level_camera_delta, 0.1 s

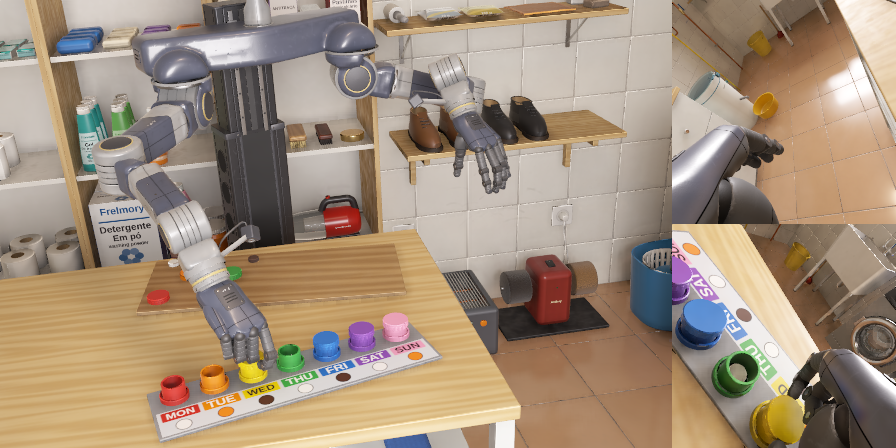R -178 664 984, 0 100 0, 67 0 -74, 26, tips 16 18 107, 17 74 108, 6 45 62, -10 42 56, -22 42 51. L 253 579 1498, 0 100 0, -47 0 89, 96, tips 15 12 123, 21 -106 124, 4 -106 125, -13 -107 122, -28 -104 102. Base. Camera 691, -3 40 91, 100 7 0

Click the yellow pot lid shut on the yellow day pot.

R500498500500500500505t499497500i500504500m500499501r500500500l500500500 L500500500
